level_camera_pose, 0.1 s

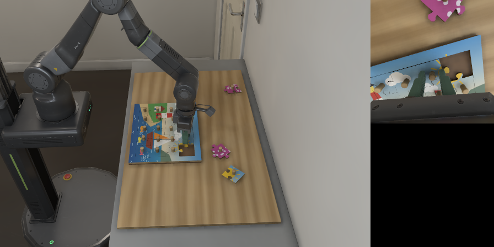R -2 937 954, 0 100 0, -16 0 -99, 27. Base. Camera 975, 0 67 74, 100 1 0
R499734488500600500484500401027 B500500500

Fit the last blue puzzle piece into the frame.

R500731488
